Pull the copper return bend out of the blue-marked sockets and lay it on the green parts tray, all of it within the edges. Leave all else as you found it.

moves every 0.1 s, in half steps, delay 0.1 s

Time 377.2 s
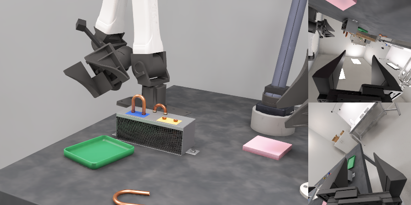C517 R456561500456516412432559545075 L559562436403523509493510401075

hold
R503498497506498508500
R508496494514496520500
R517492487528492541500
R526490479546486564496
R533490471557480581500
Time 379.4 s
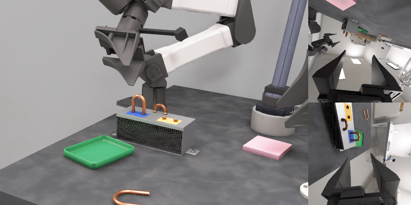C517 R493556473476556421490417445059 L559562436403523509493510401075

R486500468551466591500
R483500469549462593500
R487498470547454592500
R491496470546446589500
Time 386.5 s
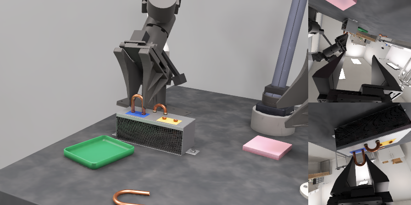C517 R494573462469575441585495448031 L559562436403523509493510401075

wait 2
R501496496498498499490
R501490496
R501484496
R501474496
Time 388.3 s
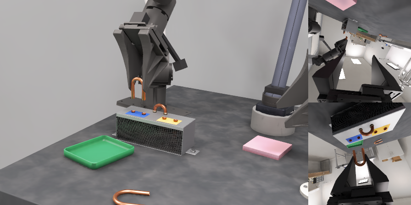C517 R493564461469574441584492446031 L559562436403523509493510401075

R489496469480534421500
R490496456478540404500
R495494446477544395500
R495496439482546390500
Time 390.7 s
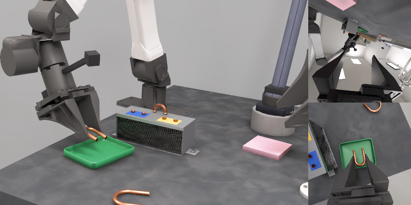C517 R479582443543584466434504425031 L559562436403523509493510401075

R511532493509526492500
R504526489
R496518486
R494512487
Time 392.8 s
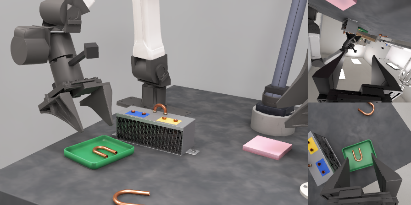C517 R477574443538584461425504435064 L559562436403523509493510401075

R514462545
hold
hold
hold
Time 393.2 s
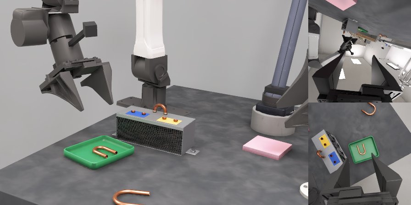C517 R478568449540584464425508434064 L559562436403523509493510401075

hold
hold
hold
hold
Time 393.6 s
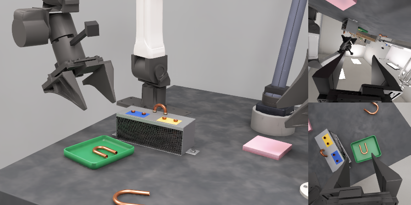C517 R478568450541584465425509434064 L559562436403523509493510401075

hold
hold
hold
hold
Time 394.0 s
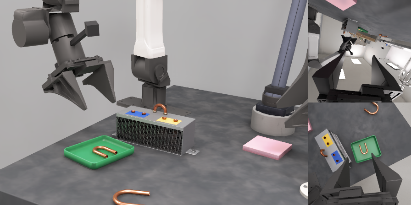C517 R478568450541584465425509434064 L559562436403523509493510401075

hold
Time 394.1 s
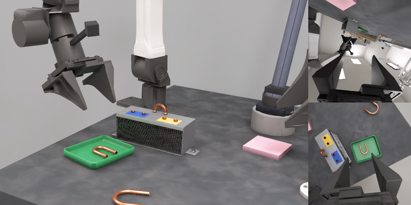C517 R478568450541584465425509434064 L559562436403523509493510401075

hold
hold
hold
hold
hold
hold
hold
hold
hold
hold
hold
hold
hold
hold
hold
hold
hold
hold
hold
hold
hold
hold
hold
hold
hold
hold
hold
hold
hold
hold
R502496501
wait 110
done
